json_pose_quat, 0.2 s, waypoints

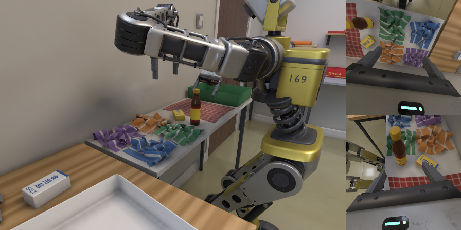R 358 -120 141, -4 75 -66, 99 12 9, 97. L 365 172 274, 0 0 -100, 0 100 0, 110. Base. Camera -150 805 413, 57 -75 -35, -79 -61 1
{"right": {"position": [0.358, -0.120, 0.141], "rotation": [0.280, -0.589, -0.696, -0.301], "gripper": 0.097}, "left": {"position": [0.365, 0.172, 0.274], "rotation": [0.001, -0.001, 1.000, 0.000], "gripper": 0.110}, "base": [0.000, 0.000, 0.000]}

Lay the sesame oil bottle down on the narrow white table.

{"right": {"position": [0.346, -0.081, 0.109], "rotation": [0.314, -0.608, -0.657, -0.316], "gripper": 0.094}, "base": [-0.001, 0.000, 0.000]}
